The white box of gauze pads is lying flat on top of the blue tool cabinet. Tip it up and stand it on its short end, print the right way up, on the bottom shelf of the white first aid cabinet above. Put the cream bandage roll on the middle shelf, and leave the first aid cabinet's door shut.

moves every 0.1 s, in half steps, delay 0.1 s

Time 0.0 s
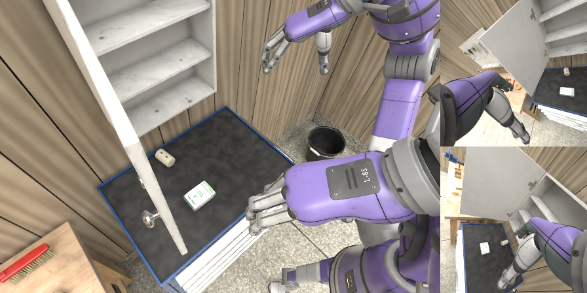C556 R537589363500600500400500507096t515488623i521606624m504606625r487607622e608596379 L525583284500600500600500493096t515512623i521394624m504394625r487393622e556582224

hold
R498504501t500505501i500495501m500495500r500495500
R497510502499500503500
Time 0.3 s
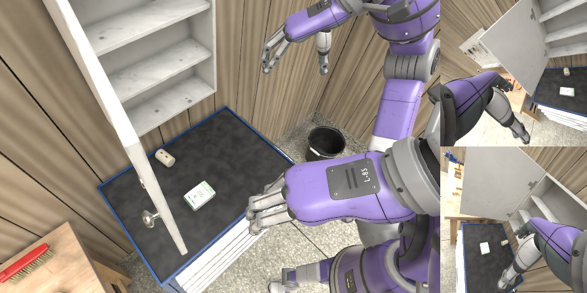C556 R537589363500600500400500507096t515488623i521605624m504606625r487606622e608596379 L525583284500600500600500493096t515512623i521394624m504394625r487393622e556582224

R492526507496502505500t500504501i500496501m500495500r500495500
R487546514493504508500t500505501i500497500m500499500
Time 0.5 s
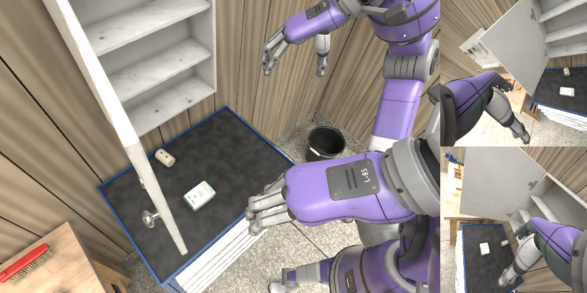C556 R537591363499600500400499507094t515493624i521601625m504602625r488602622e608597379 L525583283500600500600500493096t515512623i521394624m504394625r487393622e556582224

R481570520491504512500t500501500i500499500m500498500
R474588524489502517500
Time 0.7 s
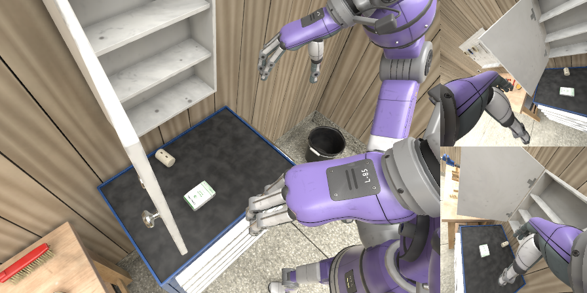C556 R535597365495600497401496509090t515495625i521599626m504601625r488601622e609601383 L525583283500600500600500493096t515512623i521394624m504394625r487393622e556582224

R467596523487502518500m500499500
R463596520487502518500
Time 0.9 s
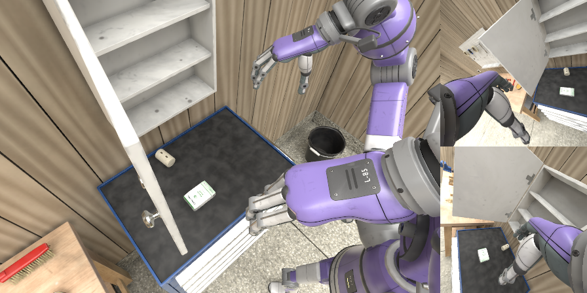C556 R532607367488599492401489510090t515494624i521599625m504600625r488600622e610611390 L525583283500600500600500493096t515512623i521394624m504394625r487393622e556582224

R459596516489502517500
R457596513490500515500
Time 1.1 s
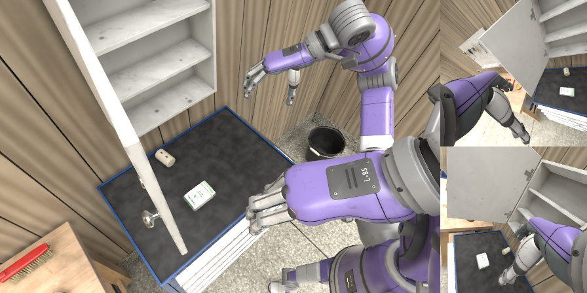C556 R527617369481597488402483512091t515494624i521600625m504600625r488600622e608623397 L525583284500600500600500493096t515512623i521394624m504394625r487393622e556582224

R455598509490500515500
R452596508492502514500
